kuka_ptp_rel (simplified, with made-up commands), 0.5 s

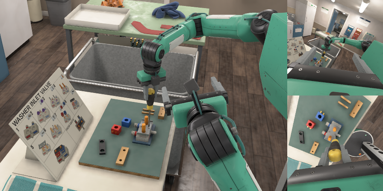R joints 43 65 -52 117 72 -93 -59, 483 -357 238, -1 1 -100, -97 -25 0, 31. L joints 44 22 -6 109 -66 86 -19, 518 123 595, -14 -99 -7, -97 12 21, 110. Torso joints 861. Base. Camera 786 742 1028, -20 -80 -57, -98 22 4

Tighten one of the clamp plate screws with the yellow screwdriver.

R: PTP_REL {A1 4.32, A2 1.12, A3 -5.39, A4 0.06, A5 1.07, A6 1.98, A7 -61.24}
R: GRIP(21.7)
